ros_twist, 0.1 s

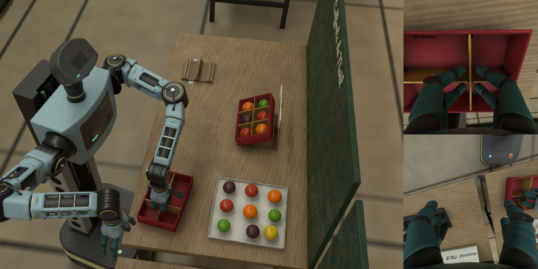R 387 -352 238, 0 0 -100, 0 100 0, 112, tips 19 -66 131, 19 66 131, -19 66 131, -19 -66 131. L 408 -98 48, 0 0 -100, 8 -100 0, 16, tips 19 16 131, 19 -16 131, -19 -16 131, -19 15 131. Base. Camera 859 -834 1581, -23 57 -79, 92 38 1

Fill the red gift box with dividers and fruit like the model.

right_twist: {linear: {x: 0.000, y: 0.000, z: 0.000}, angular: {x: 0.00, y: 0.00, z: 0.00}}
right_gripper: {position: 0.112}
right_thumb: {thumb_x: 0.000, thumb_y: 0.000, thumb_z: 0.000}
right_index: {index_x: 0.000, index_y: 0.000, index_z: 0.000}
right_middle: {middle_x: 0.000, middle_y: 0.000, middle_z: 0.000}
right_ring: {ring_x: 0.000, ring_y: 0.000, ring_z: 0.000}
left_twist: {linear: {x: 0.003, y: -0.001, z: 0.012}, angular: {x: 0.00, y: 0.00, z: 0.00}}
left_gripper: {position: 0.016}
left_thumb: {thumb_x: 0.000, thumb_y: 0.000, thumb_z: 0.000}
left_index: {index_x: 0.000, index_y: 0.000, index_z: 0.000}
left_middle: {middle_x: 0.000, middle_y: 0.000, middle_z: 0.000}
left_ring: {ring_x: 0.000, ring_y: 0.000, ring_z: 0.000}
cmd_vel: {linear: {x: 0.000, y: 0.000}, angular: {z: 0.00}}
